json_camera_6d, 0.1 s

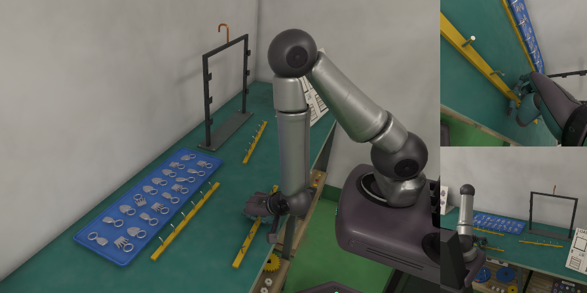R 124 232 968, 21 56 80, -88 -25 41, 3, tips 17 34 106, 20 60 107, 7 44 63, -10 42 56, -21 40 52. Base. Camera 1496, -1 -84 -54
{"arm": {"position": [0.124, 0.232, 0.968], "rotation": [-0.430, 0.789, -0.438, -0.878, -0.253, 0.406], "gripper": 0.003, "thumb": [0.017, 0.034, 0.106], "index": [0.020, 0.060, 0.107], "middle": [0.007, 0.044, 0.063], "ring": [-0.010, 0.042, 0.056], "little": [-0.021, 0.040, 0.052]}, "base": [0.000, 0.000, 0.000]}

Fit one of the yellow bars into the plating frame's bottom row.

{"arm": {"position": [0.125, 0.225, 0.964], "rotation": [-0.427, 0.791, -0.438, -0.878, -0.248, 0.409], "gripper": 0.000, "thumb": [0.019, 0.050, 0.096], "index": [0.021, 0.045, 0.099], "middle": [0.007, 0.044, 0.063], "ring": [-0.010, 0.042, 0.056], "little": [-0.021, 0.041, 0.051]}, "base": [0.000, 0.000, 0.000]}
